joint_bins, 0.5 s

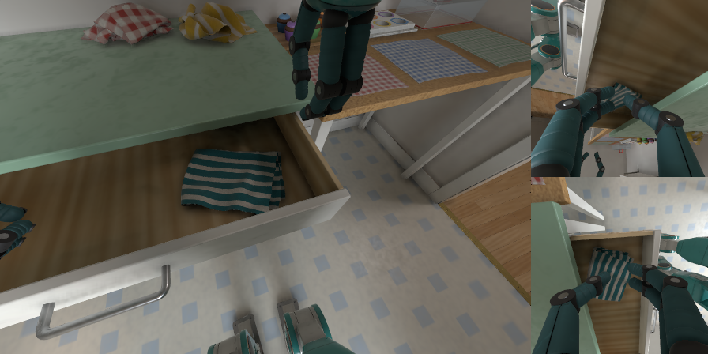R joints 78 56 -76 121 82 -82 -98, 359 -136 893, 0 1 -100, -100 0 0, 24, tips 0 -21 146, 12 20 146, -12 20 146. L joints 65 91 -95 134 63 -25 -92, 318 234 839, 24 -45 -86, 92 38 7, 12, tips 0 15 145, 12 -14 146, -12 -14 146. Torso joints 487. Base. Head -17 57. Camera 175 -21 1030, 52 -16 -84, -30 -95 0

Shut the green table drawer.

128 128 128 128 128 128 128 49 128 128 128 128 128 128 128 128 128 67 161 138 123 81 197 158 24 128 130 128 128 127 129 128 127 129 128 128 128 128 128 128
